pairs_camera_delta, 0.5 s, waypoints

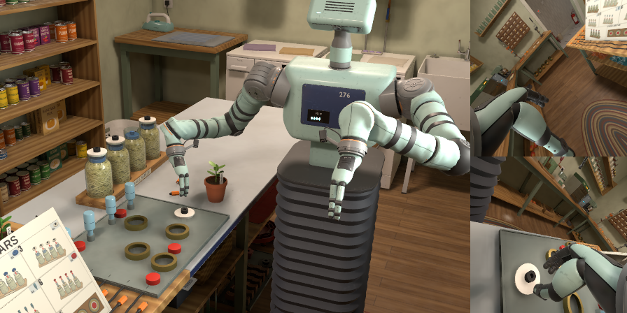R -171 112 1819, -2 92 39, 25 38 -89, 30, tips 12 18 104, 17 61 105, 3 61 105. L 231 109 1248, -2 92 39, 34 -36 87, 81, tips 13 10 103, 18 -89 104, 3 -90 105. Base. Camera 901, 2 -92 -39

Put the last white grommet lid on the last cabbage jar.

R: position x=+7 y=+27 z=-9 rotation rx=+0.2 ry=-7.1 rz=-3.1 grip=-1 thumb thumb_x=+0 thumb_y=+0 thumb_z=+0 index index_x=+0 index_y=+0 index_z=+0 middle middle_x=+0 middle_y=-1 middle_z=+0 | L: position x=+0 y=+0 z=+0 rotation rx=+0.1 ry=+0.0 rz=+0.0 | base forward=+0 left=+0 turn_left=+0.0
